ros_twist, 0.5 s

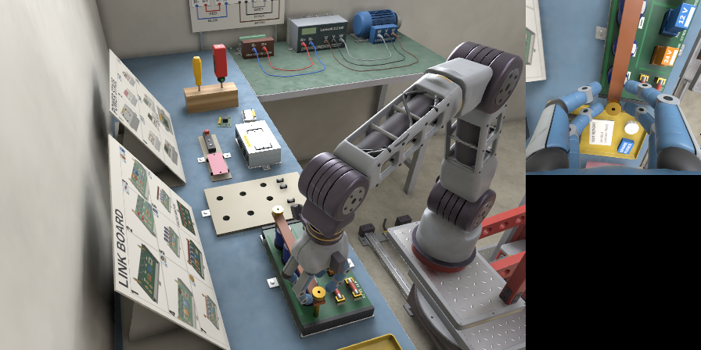R 815 186 100, 1 -7 -100, -98 -21 1, 32, tips 18 -24 146, 18 24 147, -18 23 147, -18 -24 147. Base. Camera 1037 591 715, -23 -75 -62, -96 29 0

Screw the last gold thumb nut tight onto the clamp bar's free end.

twist: {linear: {x: 0.000, y: 0.000, z: 0.000}, angular: {x: 0.00, y: -0.02, z: -0.05}}
gripper: {position: 0.018}
thumb: {thumb_x: 0.000, thumb_y: 0.016, thumb_z: 0.001}
index: {index_x: 0.000, index_y: -0.016, index_z: 0.000}
middle: {middle_x: 0.000, middle_y: -0.015, middle_z: 0.001}
ring: {ring_x: 0.000, ring_y: 0.014, ring_z: -0.001}
cmd_vel: {linear: {x: 0.000, y: 0.000}, angular: {z: 0.000}}
